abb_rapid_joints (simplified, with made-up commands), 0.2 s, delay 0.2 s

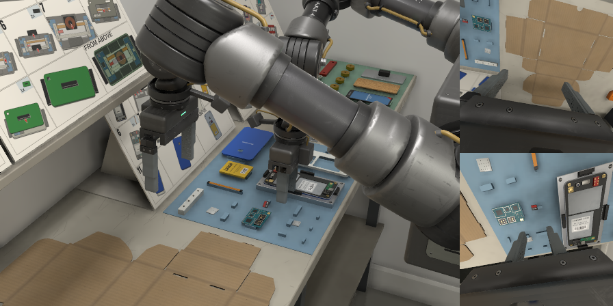R joints 103 16 -116 120 -65 1 9, 425 -124 53, 0 0 -100, 3 -100 0, 41. L joints 120 17 -114 96 -73 27 167, 538 147 214, 0 0 -100, 0 100 0, 110. Torso joints 702. Base. Camera 18 1048 823, 36 -79 -49, -90 -43 4
T_ROB_R: MoveAbsJ [103.3,15.9,-115.6,120.0,-64.9,0.7,9.5], v10, fine, tool0;
T_ROB_R: g_MoveTo 41.1;
T_ROB_L: MoveAbsJ [120.0,16.8,-113.8,96.1,-72.7,27.0,167.4], v10, fine, tool0;
T_ROB_L: g_MoveTo 110.0;
Set_torso [702.4];
Set_base [0.0,0.0,0.0];

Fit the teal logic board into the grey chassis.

T_ROB_R: MoveAbsJ [100.3,6.6,-115.6,107.2,-63.8,2.9,7.0], v300, fine, tool0;
T_ROB_R: g_MoveTo 42.6;
T_ROB_L: MoveAbsJ [120.0,16.5,-113.7,96.0,-72.7,27.0,167.5], v20, fine, tool0;
